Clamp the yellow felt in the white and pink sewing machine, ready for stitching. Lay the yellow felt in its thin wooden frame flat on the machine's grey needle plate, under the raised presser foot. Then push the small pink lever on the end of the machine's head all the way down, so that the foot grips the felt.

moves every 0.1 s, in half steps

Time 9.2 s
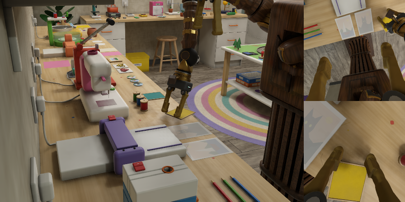C522 R518619510472592472428499570045e551500558 L539536470500600499466501594100e615472451

R501500502500498500500
hold
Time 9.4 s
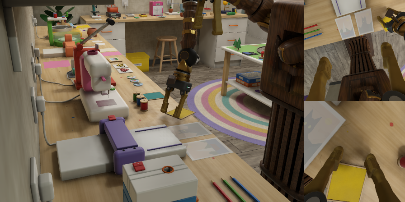C522 R517619510472592472428499569045e551500557 L539536470500600499466501594100e615472451

hold
hold
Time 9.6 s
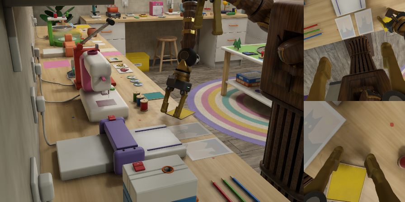C522 R517619510472592471428499569045e551500557 L539536470500600499466501594100e615472451

R504502502
R502508503498500501500
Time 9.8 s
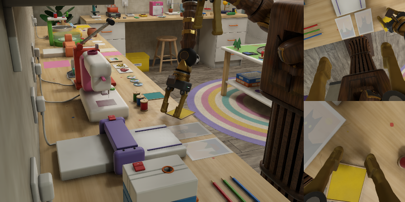C522 R517619510472592471428499569045e551500557 L539536470500600499466501594100e615472451

R502512503
R502514503
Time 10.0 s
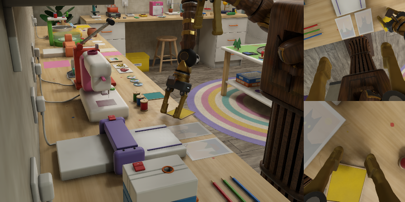C522 R517620510472591471428500569045e551501559 L539536470500600500466501594100e615472451

R504514502
R504514502
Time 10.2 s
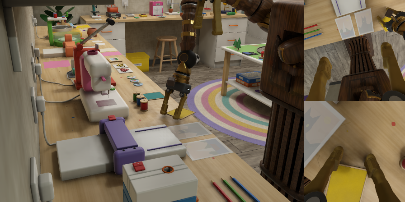C522 R517621510472591471427500569045e550502559 L539536470500600500466501594100e615472451

R504514502
R504514502
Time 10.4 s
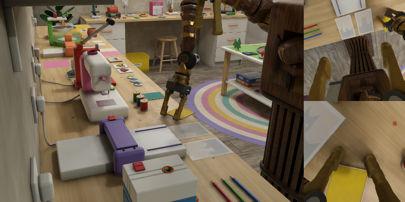C522 R517622510472591470427500569045e550503559 L539536470500600499466501594100e615472451

R503498501500500500500 L504500500
R504498502
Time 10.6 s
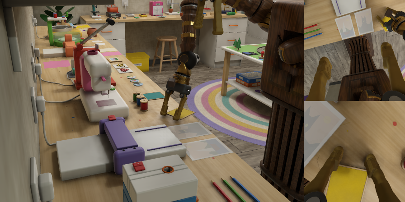C522 R517622510472591470427500569045e550503559 L539536470500600499466501594100e615472451

hold
hold
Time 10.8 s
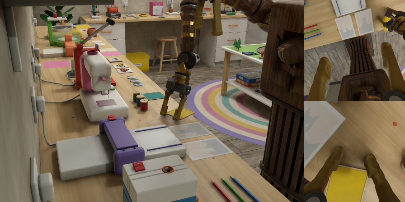C522 R517622510472591470427500569045e550503559 L539536470500600500466501594100e615472451

hold
hold
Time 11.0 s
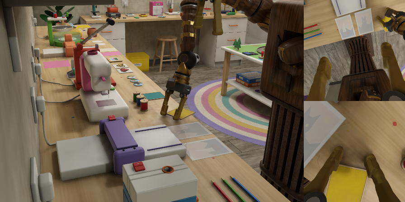C522 R517622510472591470427500569045e550503559 L539536470500600499466501594100e615472451

R508500514500510500500
R514502524500518500500
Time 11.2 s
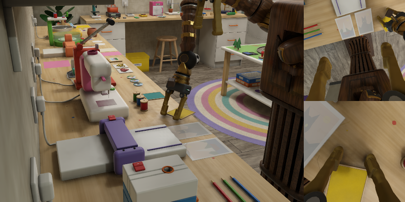C522 R517622510471591471429500571045e550503560 L539536470500600500466501594100e615472451

R515502531500524500500
R511502528500526500500
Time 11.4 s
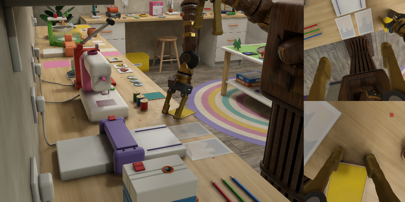C522 R518622513469591473434500576045e550503562 L539536470500600499466501594100e615472451

R509500525502526499500
R508500523502528499500
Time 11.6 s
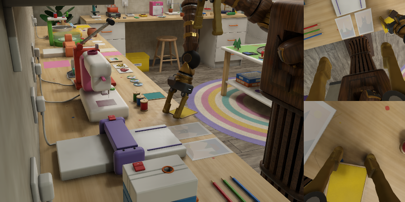C522 R519622515467591476440500580045e550504563 L539536470500600500466501594100e615472451

R508500523500528500500
R508500523500526500500
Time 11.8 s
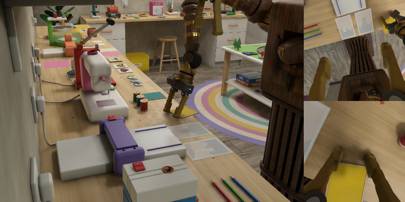C522 R519622516466591478446500584045e550503564 L539536470500600500466501594100e615472451

R507502521500522500500
R507502517500518500500
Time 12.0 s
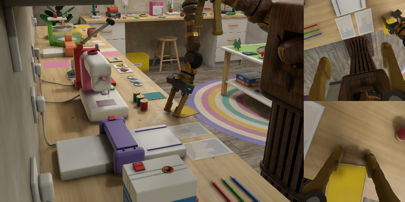C522 R519622518464591481453500588045e550504565 L539536470500600500466501594100e615472451

hold
R507498508502506499507
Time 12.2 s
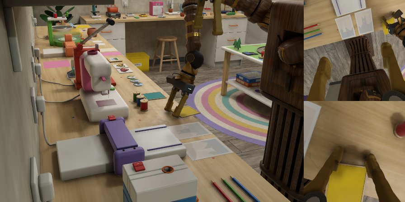C522 R519622518463591482456500590045e550504565 L539536470500600500466501594100e615472451

R506484506
R514470508500502500540
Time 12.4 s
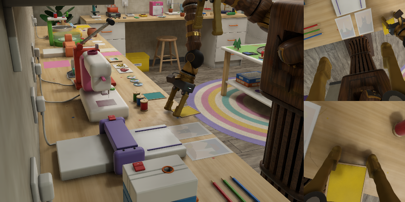C522 R520620519464591482456500590056e550503565 L539536470500600499466501594100e615472451

R536472519e507486505
R565486534500500500534e503502530
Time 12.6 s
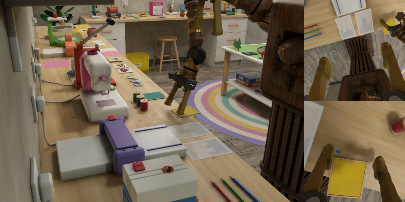C522 R523618520463591482457500590091e552500566 L539536470500600500466501594100e615472451

R584498542e500516544
R589504544e498524545
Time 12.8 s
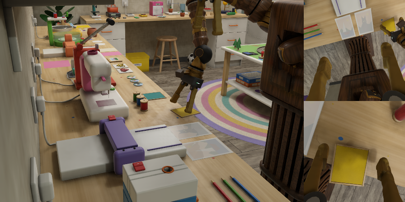C522 R530618524463591482456500590096e552501572 L539536470500600500466501594100e615472451

R579506538
R563506531
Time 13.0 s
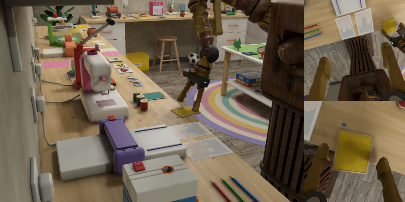C522 R536618527463591482456500590096e552503577 L539536470500600500466501594100e615472451

R540504518
R522502510
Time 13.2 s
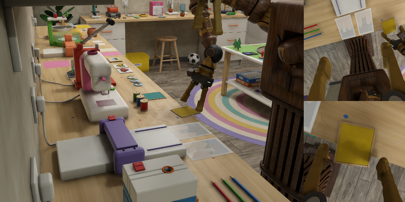C522 R539618528463591482456500590096e553505580 L539536470500600500466501594100e615472451

hold
hold
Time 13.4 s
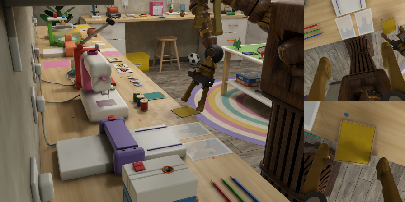C522 R540619528463591482456500590096e553505580 L539536470500600500466501594100e615472451

hold
R505510504501494502500
R507520505501488502500
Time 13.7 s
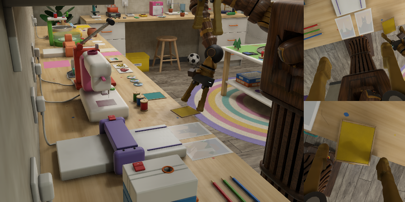C522 R540619528464591482456500590096e552505580 L539536470500600499466501594100e615472451

R508528507501488502500
R507528505500492500500
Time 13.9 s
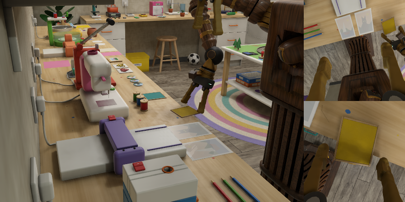C522 R540621529464591481452500588096e552507581 L539536470500600499466501594100e615472451

R505520504
hold
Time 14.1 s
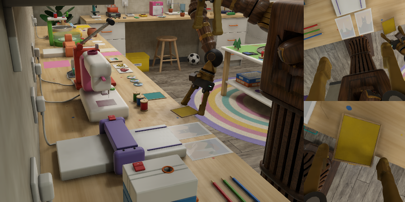C522 R540623529464591480451500587096e551509581 L539536470500600499466501594100e615472451

hold
R503500501500500500479
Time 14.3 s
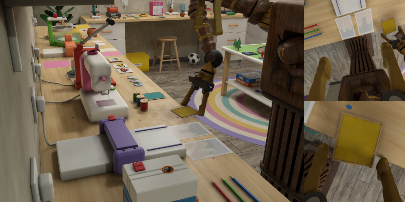C522 R540624529464591480451500587096e551510581 L539536470500600499466501594100e615472451

hold
hold
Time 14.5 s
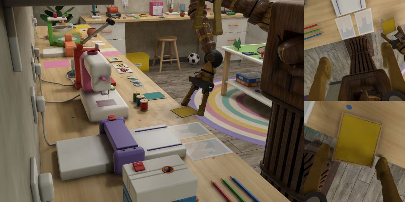C522 R540624529464591480451500587086e551510581 L539536470500600499466501594100e615472451

hold
hold
hold
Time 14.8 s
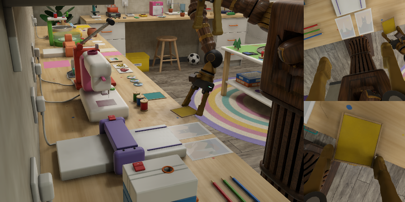C522 R540624529464591480451500587080e551510581 L539536470500600499466501594100e615472451

R504500502500500500493
R504500502500500500504
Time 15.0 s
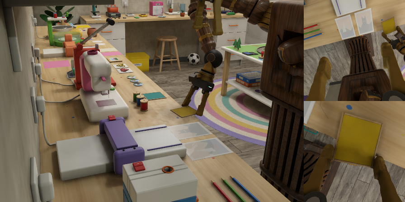C522 R540624529464591480451500587080e551510581 L539536470500600499466501594100e615472451

hold
hold
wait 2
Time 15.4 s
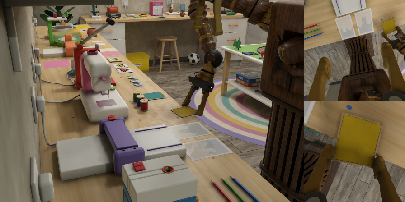C522 R540624529464591480451500587080e551510581 L539536470500600499466501594100e615472451

R502472503
R497444502
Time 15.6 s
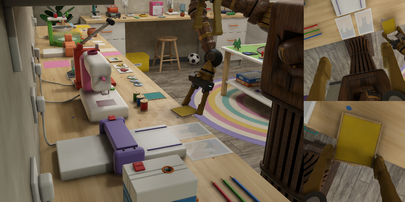C522 R540622529464591480451500587080e551509581 L539536470500600499466501594100e615472451

R478418501e534408471
R453412502503502501500e542396456
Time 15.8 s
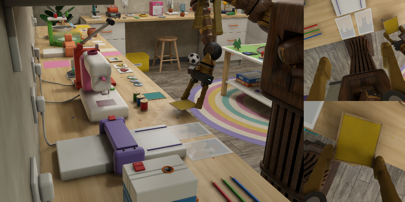C522 R538615529464591479451500587080e554502581 L539536470500600499466501594100e615472451

R420424504503504501500
R395446505502510499500
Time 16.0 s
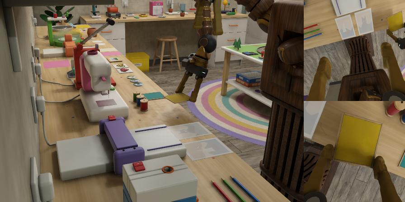C522 R531608529464591481452500588080e559493579 L539536470500600499466501594100e615472451

R380470508500514500500
R374486509500516500500
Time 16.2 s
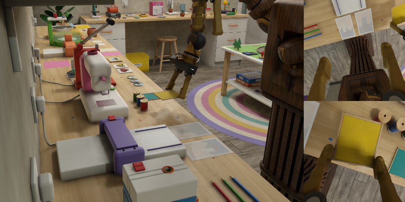C522 R520606530464592482456500590080e561488572 L539536470500600499466501594100e615472451

R374494509501516502500
R376498508501516502500
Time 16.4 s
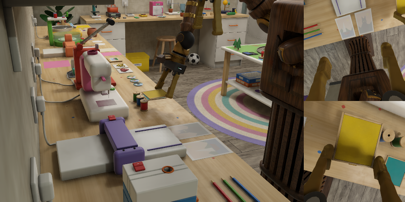C522 R509606530464592484460500592080e560487564 L539536470500600499466501594100e615472451

R382502503501514502500
R392504497501512502500
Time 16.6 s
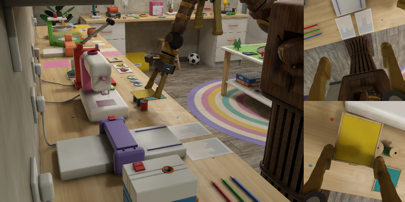C522 R501606531463592486463500593080e559488554 L539536470500600499466501594100e616472451

R414504491
R438506487
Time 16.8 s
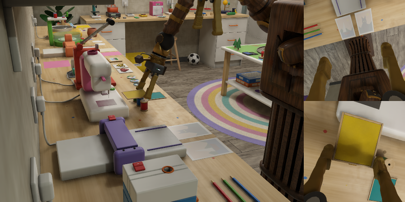C522 R490606529463592487466500594080e558491544 L539536470500600499466501594100e616472451

R467504491
hold
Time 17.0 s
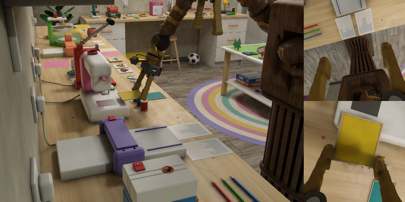C522 R488607528463592487466499594080e557494539 L539536470500600499466501594100e616472451

hold
hold
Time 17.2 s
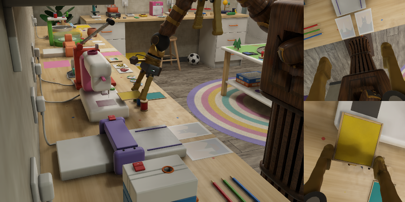C522 R487607528462592487466499594080e557494539 L539536470500600499466501594100e615472451

R487506501501500497500
R469508494501500493500
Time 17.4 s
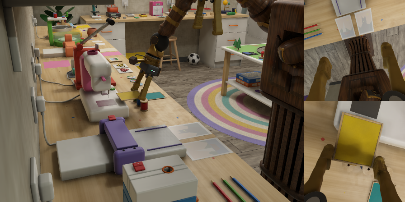C522 R486607528462592487466499594080e557495538 L539536470500600499466501594100e615472451

R456510488502500492500
R454506485502500492500e479592431
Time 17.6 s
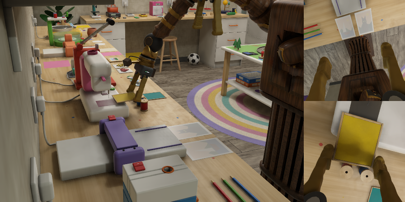C522 R481608526466593488466500594080e556499532 L539536470500600499466501594100e615472451

R455504486e478592448
R455500486
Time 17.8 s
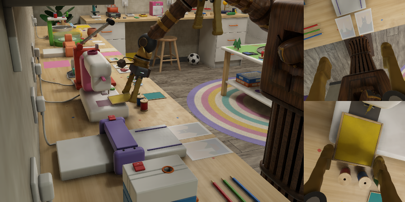C522 R477609525468594488465500594080e555504528 L539536470500600499466501594100e615472451

R457500485
R457500485
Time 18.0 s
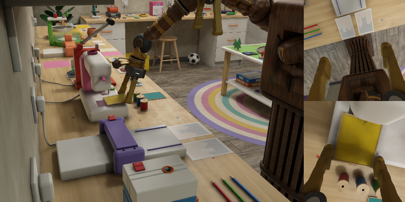C522 R474609524468594488465500594080e554508526 L539536470500600499466501594100e615472451

R468502488
R478504494
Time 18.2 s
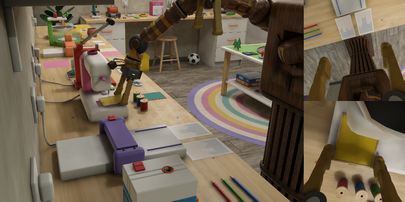C522 R470609522468594488465500594080e553512525 L539536470500600499466501594100e615472451

R490502499
R498500501498500501512
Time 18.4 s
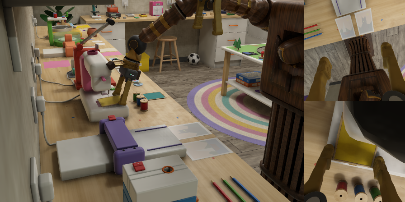C522 R469610521468594488465500594081e553514526 L539536470500600499466501594100e615472451

hold
hold
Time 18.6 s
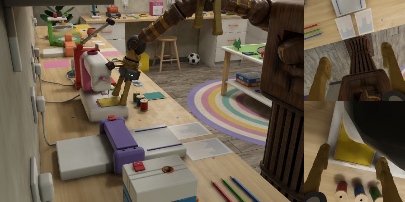C522 R468610521468594488465500594092e552514526 L539536470500600499466501594100e615472451

hold
hold
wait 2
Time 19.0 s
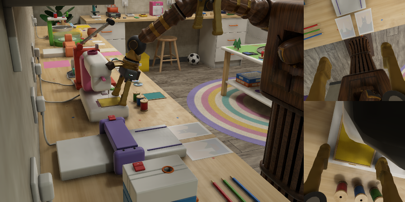C522 R468610521468594488465500594092e552514526 L539536470500600500466501594100e615472451

hold
R504496502
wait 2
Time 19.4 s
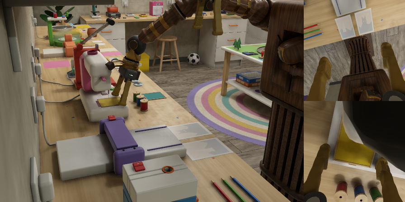C522 R468610521468594488465500594092e552514526 L539536470500600499466501594100e615472451

hold
R515470503501502502493
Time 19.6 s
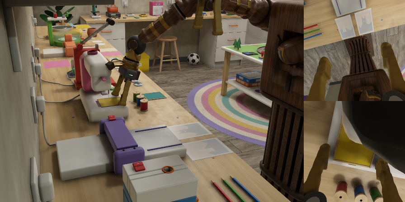C522 R468610521468594488465500594092e552514526 L539536470500600499466501594100e615472451

R528440500505504504460
R534408483515508510460
